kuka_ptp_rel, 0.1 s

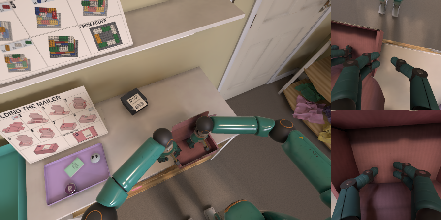R joints 75 33 -66 84 71 -88 -26, 486 -60 19, 0 1 -100, 0 100 1, 32, tips 0 -26 145, 12 24 146, -12 24 146. L joints 84 49 -72 96 92 -82 -18, 459 108 95, -8 -10 -99, -15 99 -9, 23, tips 0 20 145, 12 -21 147, -12 -20 146. Torso joints 473. Base. Camera 285 199 891, 45 -19 -87, -41 -91 -1

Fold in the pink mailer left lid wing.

R: GRIP(34.6)
L: PTP_REL {A1 -1.65, A2 1.55, A3 1.69, A4 -1.26, A5 3.26, A6 0.84, A7 0.91}
L: GRIP(14.2)
L: SET_thumb({thumb_x 0.0, thumb_y 9.6, thumb_z 3.7})
L: SET_index({index_x 0.0, index_y -7.1, index_z 2.6})
L: SET_middle({middle_x 0.0, middle_y -6.9, middle_z 2.3})
